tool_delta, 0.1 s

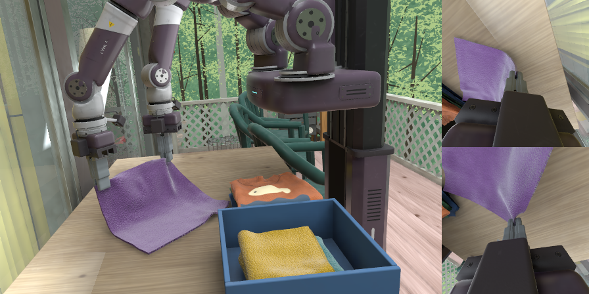R -172 260 915, 1 100 0, -99 1 16, 4. L -297 263 740, 1 100 0, -79 1 61, 4. Base. Camera 373, -2 26 97, 100 8 0

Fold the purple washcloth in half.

R483511474499500499496 L490500475499500490496 B500500500
